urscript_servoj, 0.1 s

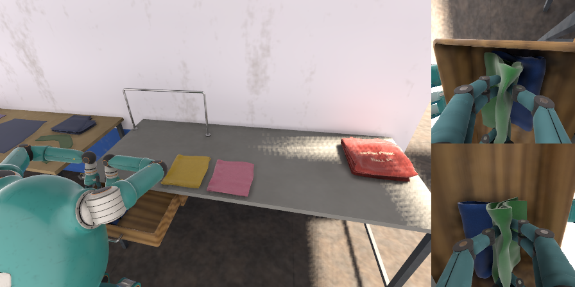R joints 91 25 -73 95 87 -89 -93, 355 47 769, -28 0 -96, -96 -1 28, 7, tips 0 -10 145, 12 14 146, -12 14 147. L joints 85 64 -76 118 -89 82 72, 354 179 770, -29 0 -96, 96 0 -29, 6, tips 0 12 145, 12 -12 147, -12 -11 147. Torso joints 415. Base. Camera -326 -751 1683, 80 24 -55, 25 -97 -6
servoj([1.5929, 0.4421, -1.2803, 1.6576, 1.5229, -1.5567, -1.6211]) # right
rq_move(241) # right
set_thumb([0.000, -0.010, 0.145]) # right
set_index([0.012, 0.014, 0.146]) # right
set_middle([-0.012, 0.014, 0.147]) # right
servoj([1.4752, 1.1203, -1.3295, 2.0553, -1.5464, 1.4398, 1.2493]) # left
rq_move(242) # left
set_thumb([0.000, 0.012, 0.145]) # left
set_index([0.012, -0.012, 0.147]) # left
set_middle([-0.012, -0.011, 0.147]) # left
set_torso([0.415])
set_base([0.000, 0.000, 0.0000])

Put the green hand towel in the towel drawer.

servoj([1.5943, 0.4481, -1.3024, 1.6762, 1.4493, -1.5290, -1.5964]) # right
rq_move(255) # right
set_thumb([0.000, 0.001, 0.139]) # right
set_index([0.012, 0.006, 0.143]) # right
set_middle([-0.012, 0.003, 0.143]) # right
servoj([1.4683, 1.1156, -1.3390, 2.0629, -1.6270, 1.4148, 1.2725]) # left
rq_move(255) # left
set_thumb([0.000, 0.000, 0.140]) # left
set_index([0.012, -0.002, 0.143]) # left
set_middle([-0.012, 0.000, 0.143]) # left
